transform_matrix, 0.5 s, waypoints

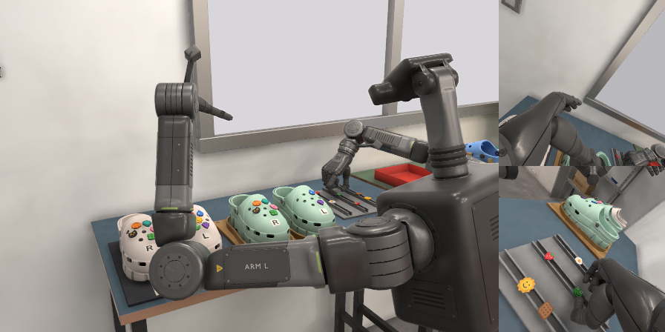R 603 -285 24, -1 2 -100, -5 100 2, 16, tips 17 25 107, 17 69 108, 6 43 74, -10 40 66, -22 39 60. L 565 231 359, 21 -90 -38, -98 -21 -3, 96, tips 15 12 123, 21 -106 124, 4 -106 125, -13 -107 122, -28 -104 102. Base. Camera -279 761 509, 76 -58 -27, -61 -79 -3
right matrix: -0.999 -0.052 -0.006 0.603 -0.052 0.998 0.021 -0.285 0.004 0.021 -1.000 0.024; gripper: 0.016; thumb: 0.017 0.025 0.107; index: 0.017 0.069 0.108; middle: 0.006 0.043 0.074; ring: -0.010 0.040 0.066; little: -0.022 0.039 0.060
left matrix: 0.054 -0.977 0.208 0.565 -0.380 -0.213 -0.900 0.231 0.923 -0.030 -0.382 0.359; gripper: 0.096; thumb: 0.015 0.012 0.123; index: 0.021 -0.106 0.124; middle: 0.004 -0.106 0.125; ring: -0.013 -0.107 0.122; little: -0.028 -0.104 0.102
base: 0.000 0.000 0.000

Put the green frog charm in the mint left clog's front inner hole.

right matrix: -0.998 -0.055 -0.006 0.601 -0.055 0.998 0.020 -0.287 0.005 0.021 -1.000 0.016; gripper: 0.011; thumb: 0.017 0.029 0.107; index: 0.018 0.065 0.108; ring: -0.010 0.041 0.065
left matrix: 0.055 -0.977 0.208 0.565 -0.379 -0.213 -0.900 0.231 0.924 -0.029 -0.382 0.359
